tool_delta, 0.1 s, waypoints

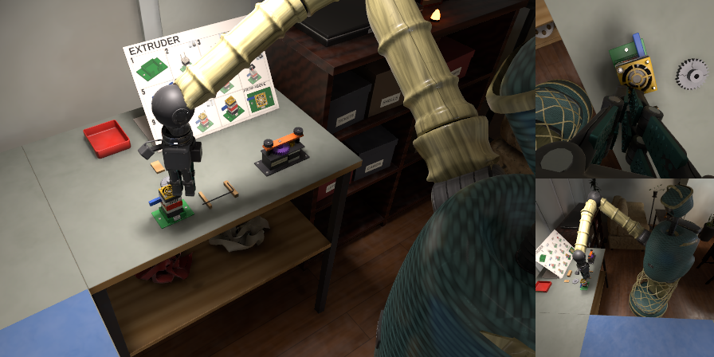R -179 794 809, 0 100 0, 2 0 100, 6. Base. Camera 895, 2 68 73, 100 -2 0

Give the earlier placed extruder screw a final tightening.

R501495501500500529495 B500500500
